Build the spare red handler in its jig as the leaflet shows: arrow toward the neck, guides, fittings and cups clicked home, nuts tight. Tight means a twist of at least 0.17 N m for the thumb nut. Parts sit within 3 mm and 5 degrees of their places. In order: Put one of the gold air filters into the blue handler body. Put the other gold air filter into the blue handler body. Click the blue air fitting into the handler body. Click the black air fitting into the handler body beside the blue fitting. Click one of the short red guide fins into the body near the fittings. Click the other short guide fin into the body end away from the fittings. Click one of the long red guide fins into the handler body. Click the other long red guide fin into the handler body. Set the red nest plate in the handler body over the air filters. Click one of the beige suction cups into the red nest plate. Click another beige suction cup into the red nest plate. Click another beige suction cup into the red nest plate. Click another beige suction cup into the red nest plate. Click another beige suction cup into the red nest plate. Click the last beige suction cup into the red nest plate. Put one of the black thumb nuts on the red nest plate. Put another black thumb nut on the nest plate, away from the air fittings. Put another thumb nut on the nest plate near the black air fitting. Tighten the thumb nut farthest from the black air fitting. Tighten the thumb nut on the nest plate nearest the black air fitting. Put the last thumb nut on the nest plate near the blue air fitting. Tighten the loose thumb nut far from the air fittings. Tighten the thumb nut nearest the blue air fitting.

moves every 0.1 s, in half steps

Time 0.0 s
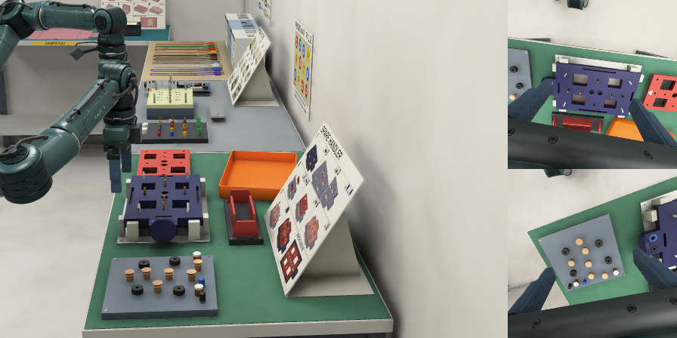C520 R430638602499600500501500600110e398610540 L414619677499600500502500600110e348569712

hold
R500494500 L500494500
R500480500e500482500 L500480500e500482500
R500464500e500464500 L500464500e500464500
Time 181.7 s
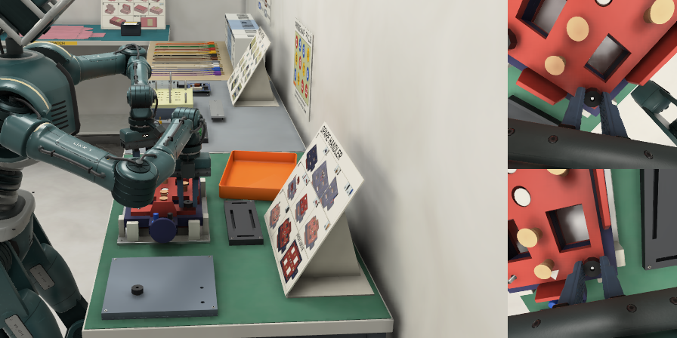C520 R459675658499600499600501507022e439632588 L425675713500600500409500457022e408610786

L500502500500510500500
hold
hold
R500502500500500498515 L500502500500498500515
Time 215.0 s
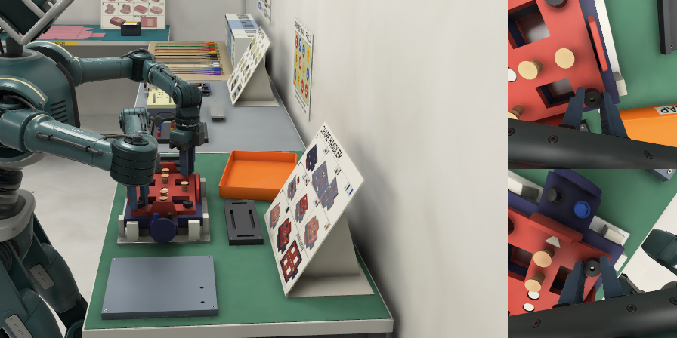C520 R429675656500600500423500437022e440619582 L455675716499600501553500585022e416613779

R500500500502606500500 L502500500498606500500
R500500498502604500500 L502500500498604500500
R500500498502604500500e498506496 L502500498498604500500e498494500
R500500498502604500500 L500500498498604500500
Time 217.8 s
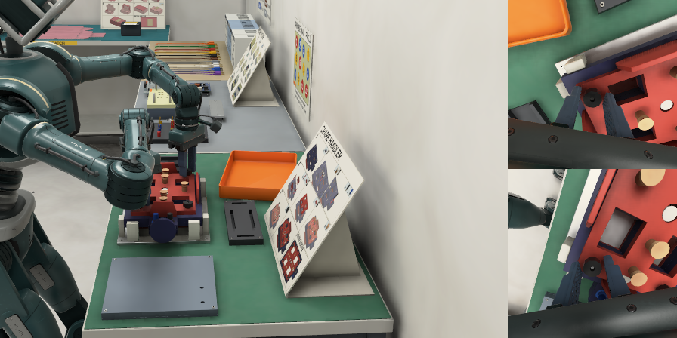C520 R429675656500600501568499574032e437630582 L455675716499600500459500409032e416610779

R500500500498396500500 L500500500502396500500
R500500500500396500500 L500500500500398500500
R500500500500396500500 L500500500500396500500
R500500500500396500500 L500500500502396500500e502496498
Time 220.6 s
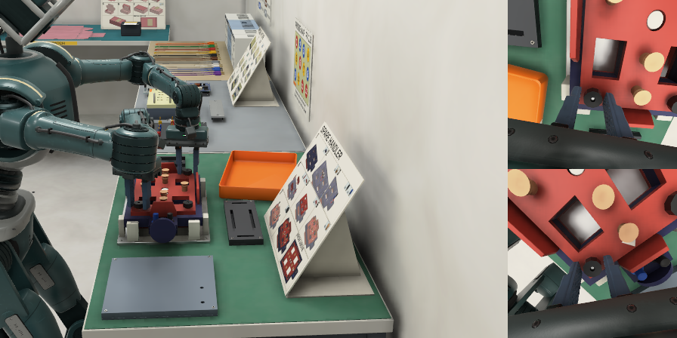C520 R429675656499600500593501463032e441612582 L455675716499600500400499505032e415615779

L500500500500500500500
R500500500500500500468 L500500500500500500468
hold
hold
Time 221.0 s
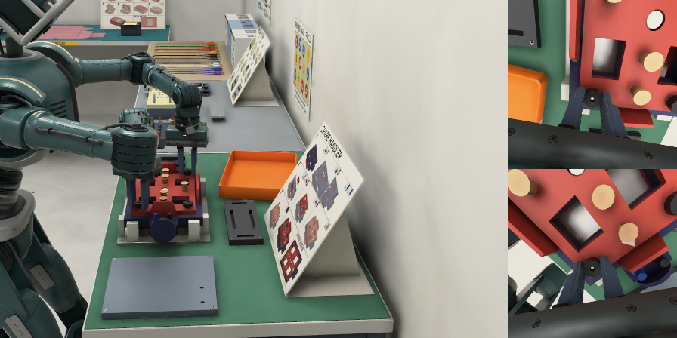C520 R429675656500600500593501463023e441612582 L455675716499600500400499506023e415615779

hold
R500500500500524500500 L500500500500524500500
R500500500500566500500 L500500500500564500500
R500500500500594500500 L500500500500594500500e500492502
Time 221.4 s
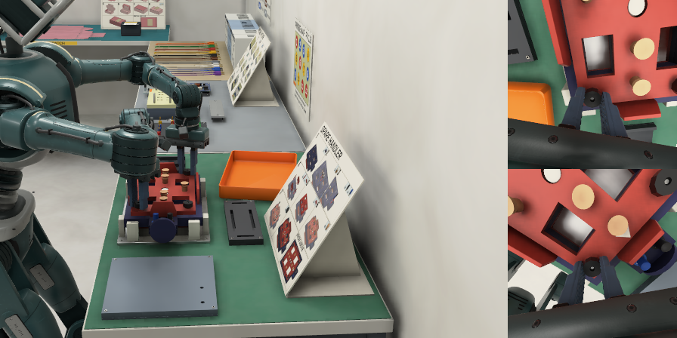C520 R429675656500600500577500436022e441613582 L455675716499600501407499536022e415615779

R500500500500602500500 L500500500500602500500
R500500500502604500500 L500500500498606500500
R500500500502604500500 L500500500498604500500e500494500
R500500500502606500500 L500500500498604500500
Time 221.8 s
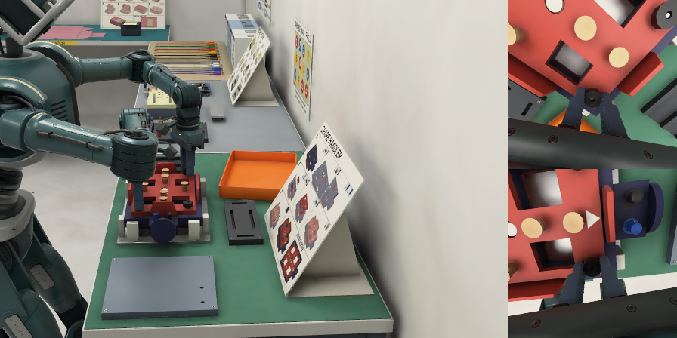C520 R429675656500600500509500400022e440616582 L455675716499600501460499592022e416613779

R500500500502606500500 L500500500498604500500
R500500500502604500500e498508496 L500500500498604500500
R500500500502604500500 L500500500498606500500
R500500500502604500500 L500500500498604500500e498492504
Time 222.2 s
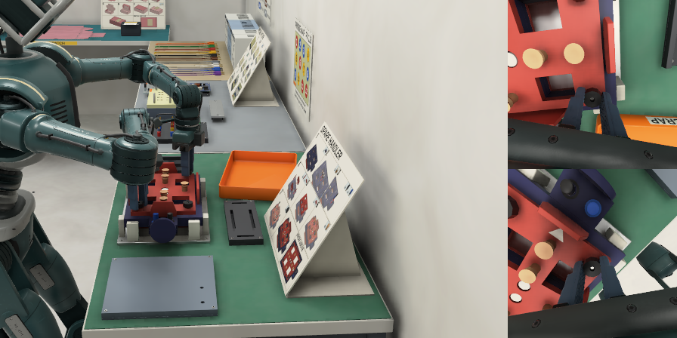C520 R429675656500600500436500423022e440618582 L455675716499600501536500593022e416613779

R500500498502604500500 L500500500498604500500
R500500498502604500500 L500500500498604500500
R500500498502606500500e496510496 L500500500498604500500
R500500498502606500500 L500500500498606500500
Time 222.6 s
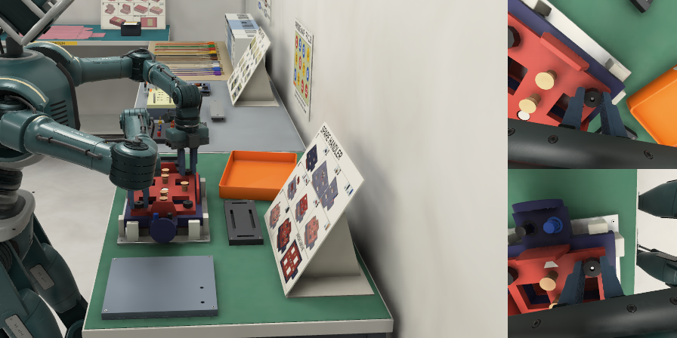C520 R429675656500600500400500491022e440620582 L455675716499600501591501541022e416612779

R500500498502604500500 L500500500498606500500e500494500
R500500498502604500500 L500500500498604500500
R500500498502604500500 L500500500498604500500
R500500498500604500500e498508500 L500500500498604500500e502496502
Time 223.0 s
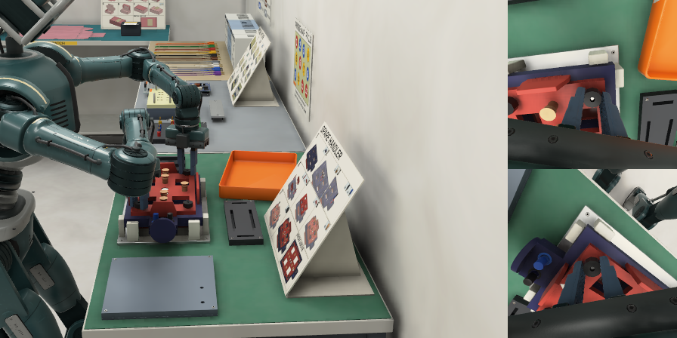C520 R429675656500600500423500564022e439624582 L455675716499600501593501463022e416611779

R500500498500606500500 L500500500498606500500
R498500498502604500500 L500500500498604500500
R498500500502604500500 L500500500498604500500
R498500500502604502500 L500500500498604500500e500496500
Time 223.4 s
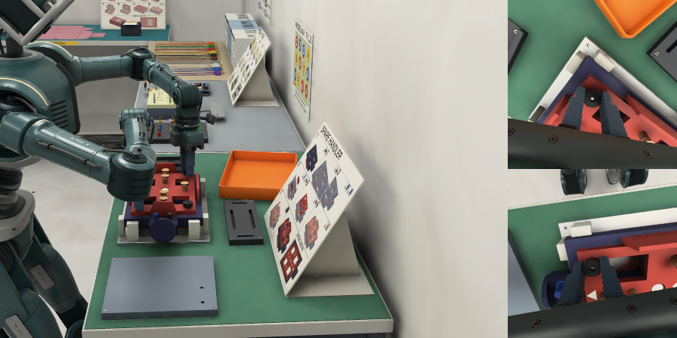C520 R429675656500600500490500600022e438626582 L455675716499600501540501409022e416611779

R498500500502606502500 L502500500498606500500
R498500500502606500500e496512498 L502500500498606500500
R498500500502604500500 L502500500498604498500
R498500500502604500500 L500500500498604498500e500494500
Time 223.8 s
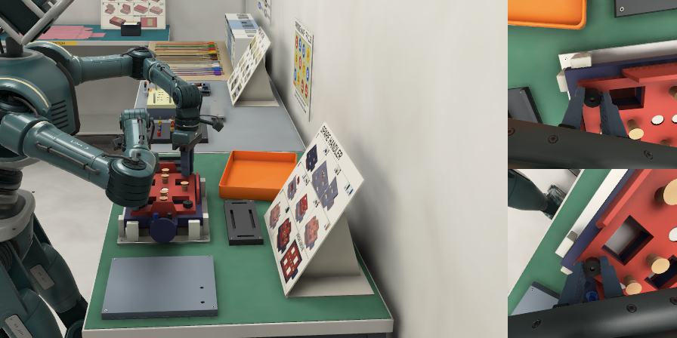C520 R429675656500600500564500577022e438629582 L455675716499600501463500407022e416611779

R498500500502604500500 L500500500498604500500
R500500500502580500500 L500500500498582500500
R500500500502540500500 L500500500498540500500
L500500500498510500500
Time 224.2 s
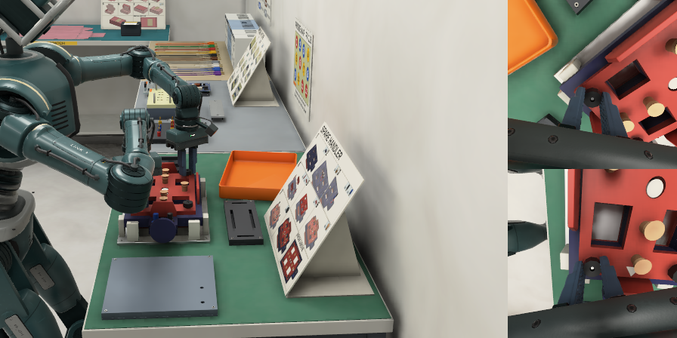C520 R429675656500600500592501539022e437633583 L455675716499600501425500433022e416610779

hold
hold
R500500500502500500514 L500500500500500500515
R500500500502500500510 L500500500500500500510
hold
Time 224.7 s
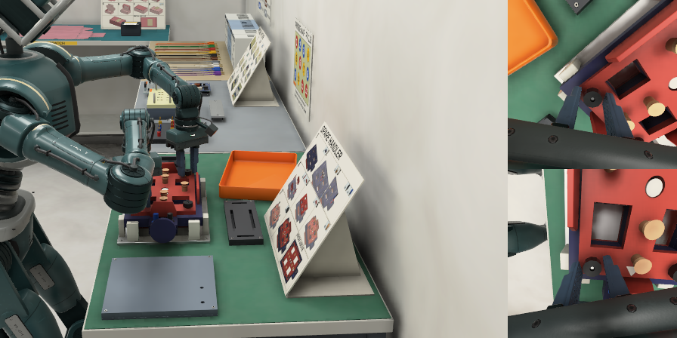C520 R429675656499600500592500539032e437633582 L455675716499600501425500434032e416610779

hold
R500500500500476500500 L500500498498476500500
R500500500500434500500e504482498 L500500498500434500500e500498500
R500500500500406500500 L500500500500406500500
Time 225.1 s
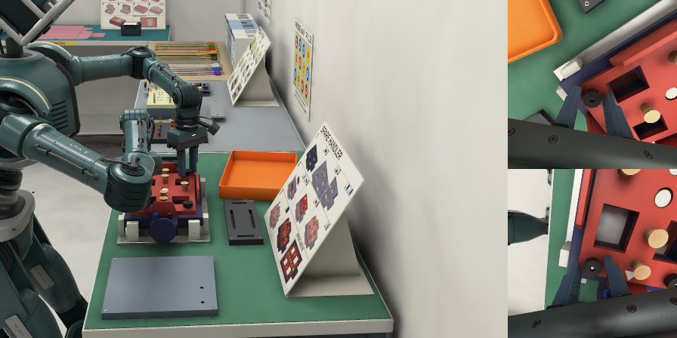C520 R429675656499600501581500559032e437631582 L455675716499600501442500419032e416610779

R500500500498396500500 L500500500500396500500
R498500500498396500500 L500502500500396502500e500502500
R500500500500396500500 L500500500500396502500
R500500500500396500500 L500500500502396500500
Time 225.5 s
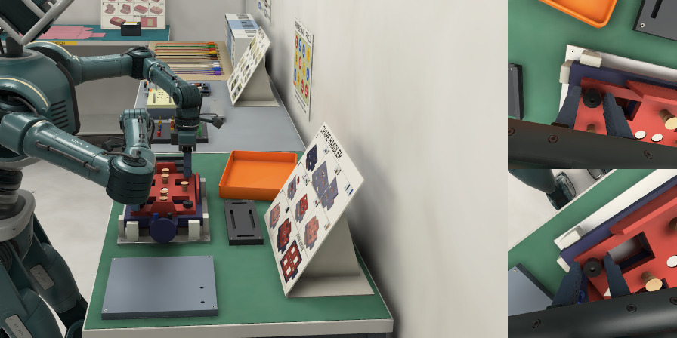C520 R429675656499600500516500599032e438628582 L455675716499600500516500401032e416610779

R500500500500396498500 L500500500502396500500
R500500500500396500500 L500500500500396500500e500498500
R500500500500396500500 L500500500500396500500
R500500500500396500500e504480500 L500500500502396500500
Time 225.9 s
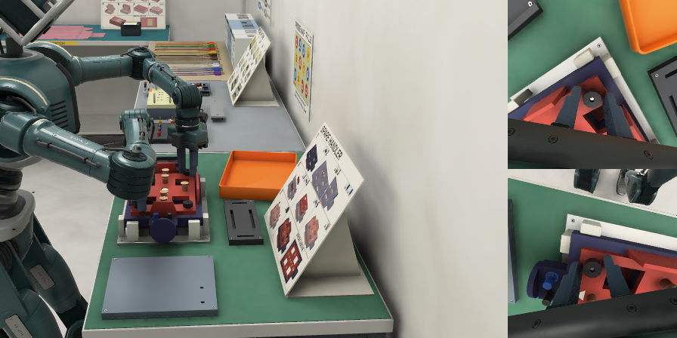C520 R429675656499600501441499581032e438625581 L455675716499600500581501442032e416611779

R500500500498396500500 L500500500502396502500
R502500500498396498500 L500500500500396502500
R500500500500396500500 L500500500500396500500
R500500500500396500500 L500500500500396500500e500496500
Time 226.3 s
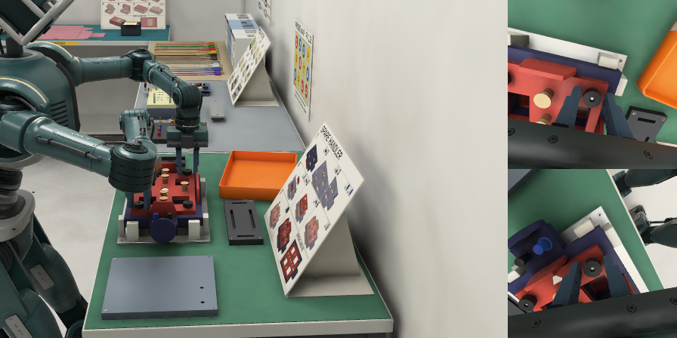C520 R429675656499600500401499515032e439622581 L455675716499600500599501517032e416612779

R500500500500396500500 L500500500500398500500
R500500500498396500500 L500500500502396500500
R500500500498396498500 L500500500502394500500
R500500500500396498500 L500500500500396500500
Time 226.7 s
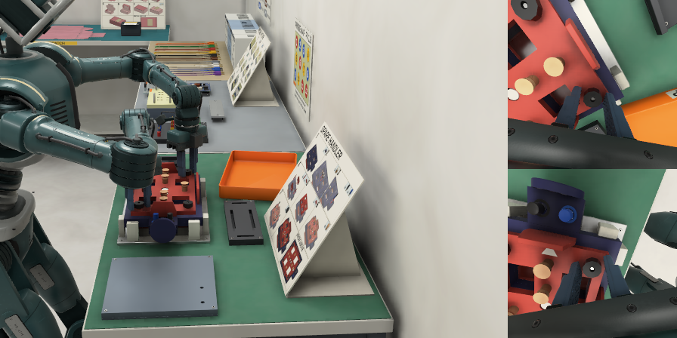C520 R429675656500600500419500441032e440619582 L455675716499600501558500581032e416612779

R500498500500396500500e502482498 L500500500500396500500e500500500
R500498500500396500500 L500500500500396500500
R500500500500396500500 L500500500500396500500
R500502500498396500500 L500500502500396502500
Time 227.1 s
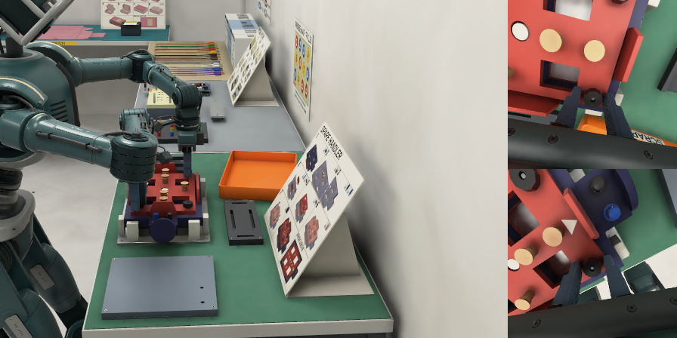C520 R429675656500600501484501401032e440616581 L455675716499600501484499599032e416613779

R500500500498396500500 L500500500500396502500e500500500
R500500500500396500500 L500500500500396500500
R500500500500394500500 L500500500502396500500
R500500500500396500500 L500500500502396500500
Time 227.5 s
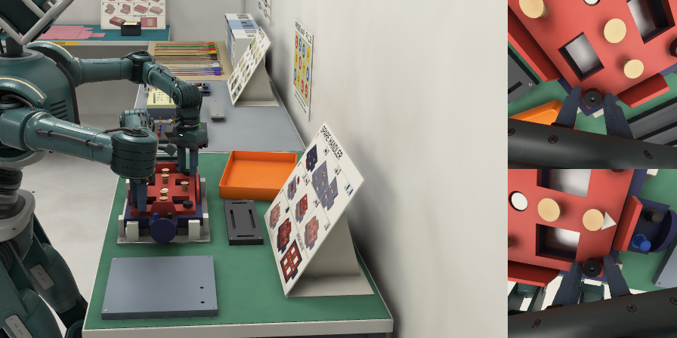C520 R429675656499600500559501419032e440614582 L455675716499600501419498558032e416614779

R500500500500398500500 L500500500500396500500e500500500
R500500500500420500500e502484502 L500500500500420500500
R500500500500460500500 L500500500500462500500
hold
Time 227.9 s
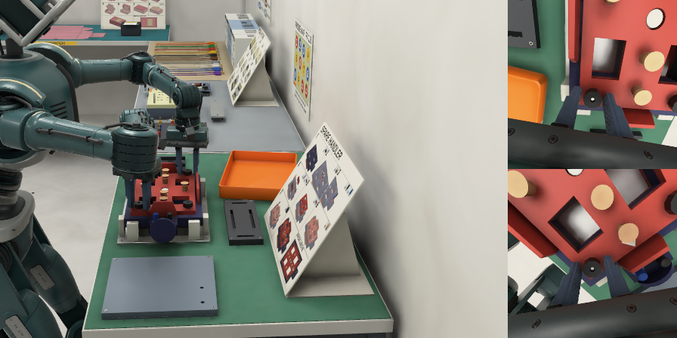C520 R429675656499600500593501463032e441612582 L455675716499600501400499506032e416614779

hold
R500500500500502500468 L500500500500500500468
hold
hold
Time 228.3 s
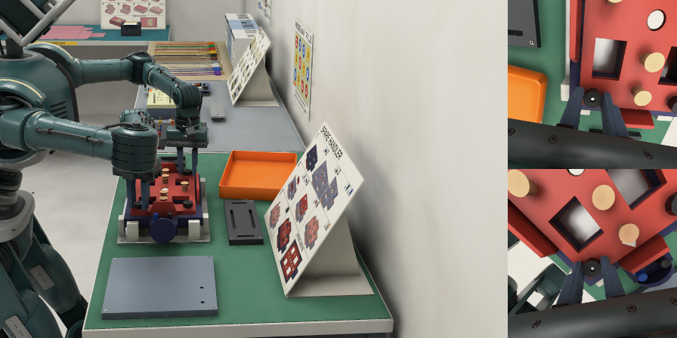C520 R429675656499600500593501463023e441612582 L455675716499600501400498506023e416614779

hold
R500500500500508500500
R500500500500546500500
R500500500500586500500
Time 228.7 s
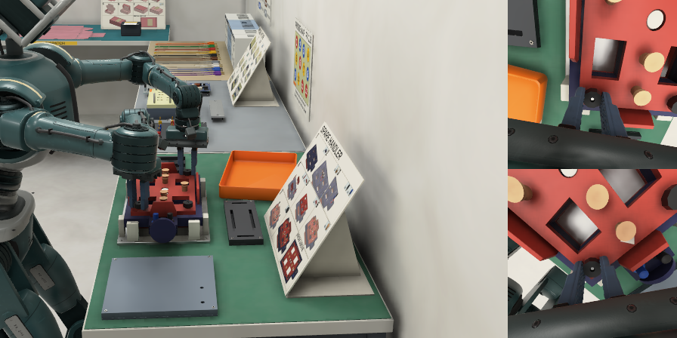C520 R429675656499600500587501450022e441612582 L455675716499600501400499506022e415614779

R500500500500604500500
R500500500500610500500 L500500500500508500500
R500500500502612500500 L500500500500546500500
R500500500502610500500 L500500500500586500500
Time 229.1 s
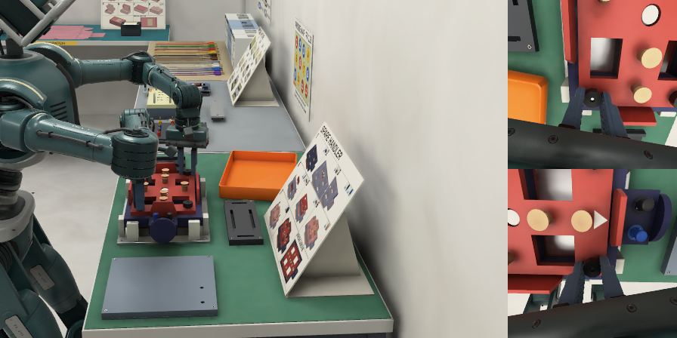C520 R429675656500600500523500403022e440615582 L455675716499600501402498520022e416614779

R500500500502608500500 L500500500498604500500
R500500500502610500500 L500500500498608500500e500492500
R500500500502610500500 L500500500498608500500
R500500500502610500500 L500500500498610500500
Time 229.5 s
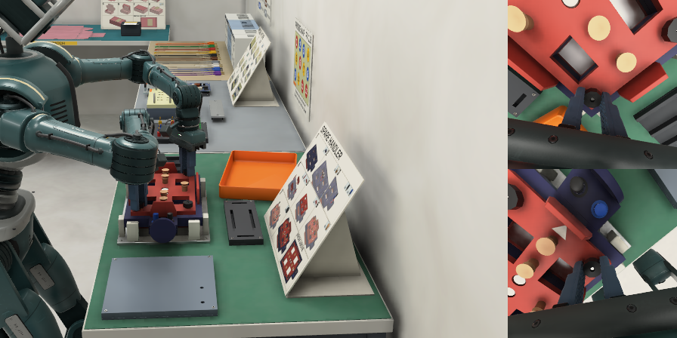C520 R429675656500600500445500417022e440618582 L455675716499600501446499584022e416613779

R500500500502608500500e498508498 L500500500498608500500
R500500500502608500500 L500500500498608500500e498492504
R500500500502610500500 L500500500498610500500
R500500500502610500500 L500500500498610500500
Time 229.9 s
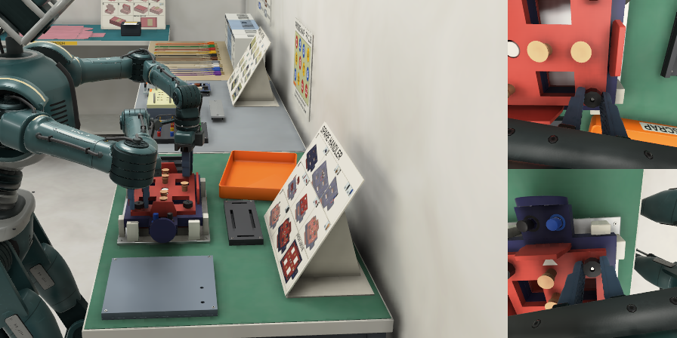C520 R429675656499600500401499483022e440620582 L455675716499600501525499597022e416613779

R500500500502610500500 L500500500498608500500
R500500500502612500500 L500500500498610500500e500496500
R500500500502612500500 L500500500498610500500
R500500500502608500500 L500500500498608500500
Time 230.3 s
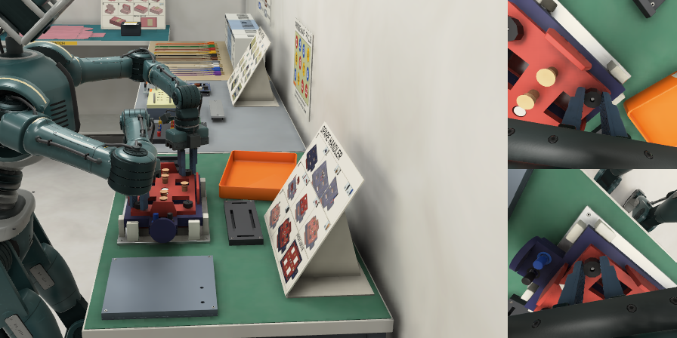C520 R429675656499600500421500562022e439624582 L455675716499600501588500548022e416612779

R500500500502610500500e498508498 L500500500498608500500e498494500
R500500500502610500500 L500500500498608500500
R500500500502610500500 L500500500498610500500
R500500500502608500500 L500500500498610500500e500494500
